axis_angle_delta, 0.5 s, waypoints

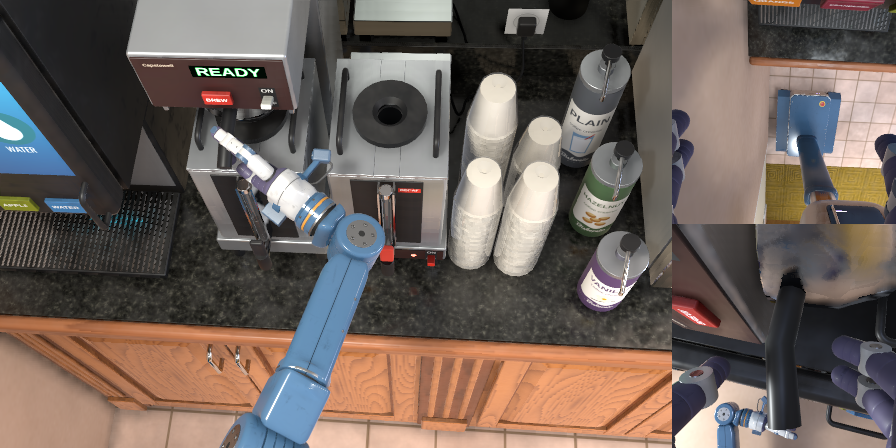R 699 -308 523, 56 81 17, 26 2 -96, 72, tips 0 -47 145, 12 42 147, -12 42 146. L 550 225 488, 0 0 -100, 0 -100 0, 126, tips 0 75 145, 12 -74 147, -12 -74 147. Camera 142 -586 1513, 40 10 -91, 8 -99 -8

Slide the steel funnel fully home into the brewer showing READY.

right position: 0.1 0.0 -0.1; rotation: -0.62 -0.56 0.54 0.3; gripper: 7.0; thumb: 0.0 0.3 0.0; index: 0.0 0.1 0.0; middle: 0.0 0.1 0.0
left position: 0.0 0.0 0.0
